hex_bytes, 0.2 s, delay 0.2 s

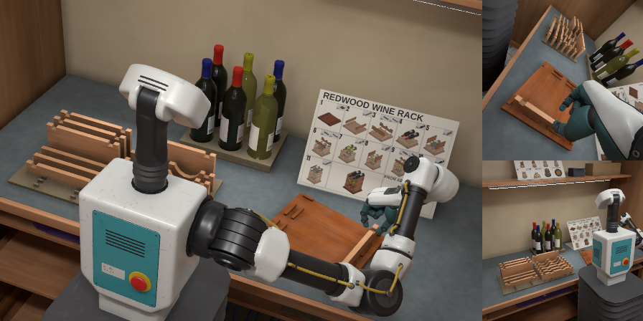R 445 1091 1191, -4 100 1, -84 -4 54, 11, tips 15 29 124, 15 65 126, 7 43 74, -10 40 66, -21 39 60. Base. Camera 1262, 6 61 79, 100 -10 0

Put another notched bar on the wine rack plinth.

800800800800800800E33800800800800800800800800800800800800800800800800800863
